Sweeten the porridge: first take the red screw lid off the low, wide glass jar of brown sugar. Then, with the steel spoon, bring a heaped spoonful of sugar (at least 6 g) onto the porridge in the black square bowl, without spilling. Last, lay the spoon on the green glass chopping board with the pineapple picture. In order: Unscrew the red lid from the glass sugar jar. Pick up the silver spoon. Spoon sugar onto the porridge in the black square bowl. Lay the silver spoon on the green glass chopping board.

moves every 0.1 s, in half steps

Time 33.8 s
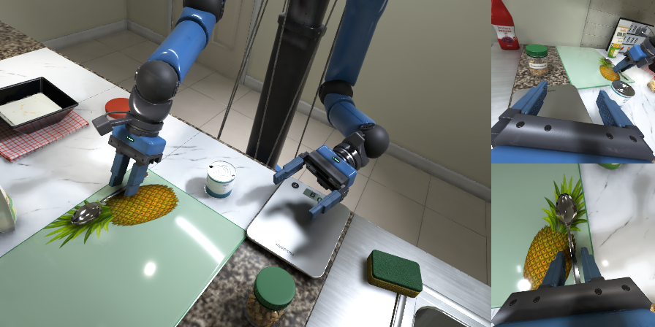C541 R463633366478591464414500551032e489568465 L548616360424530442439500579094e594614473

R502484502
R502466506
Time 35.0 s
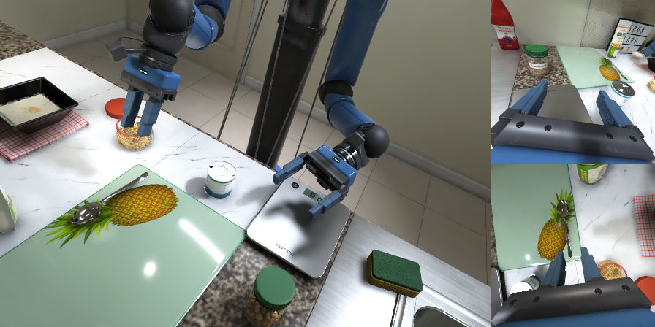C541 R467606381478591463414500551032e491583475 L548616360424530442439500579094e594614473

hold
hold
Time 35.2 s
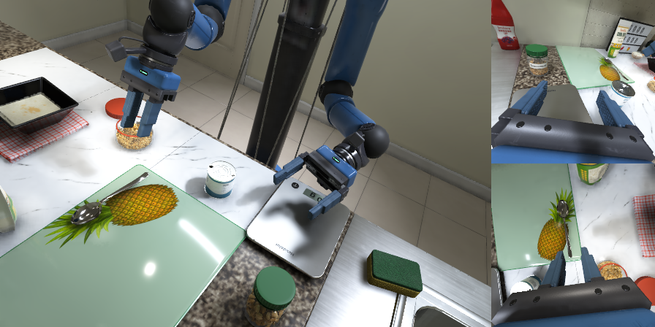C541 R467606381478591464414500551032e491583475 L548616360424530442439500579094e594614473

R500498500
hold
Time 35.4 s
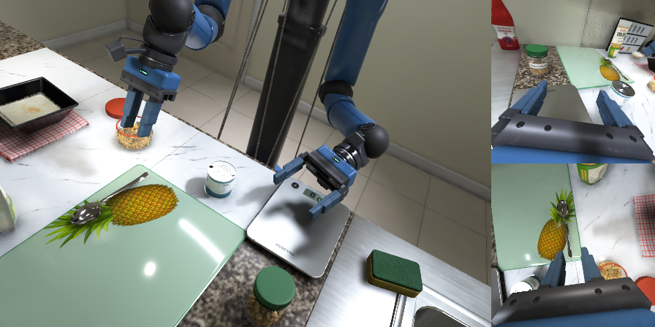C541 R467606381478591464414500551032e491583475 L548616360424530442439500579094e594614473

hold
hold
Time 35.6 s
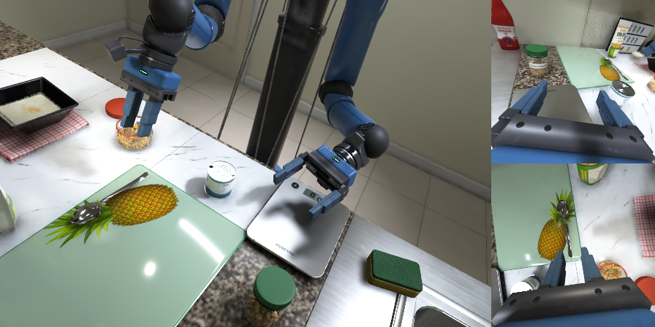C541 R467606381478591464414500551032e491583475 L548616360424530442439500579094e594614473

hold
hold
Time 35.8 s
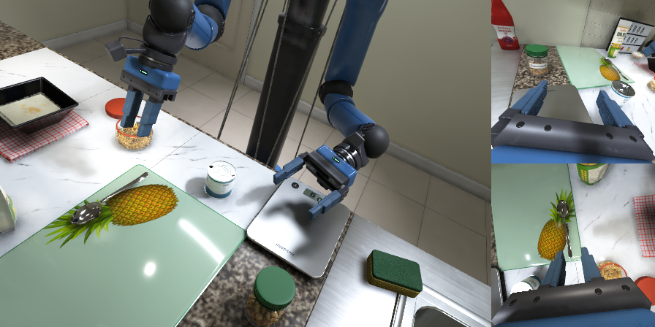C541 R467606381478591464414500551032e491583475 L548616360424530442439500579094e594614473

hold
hold
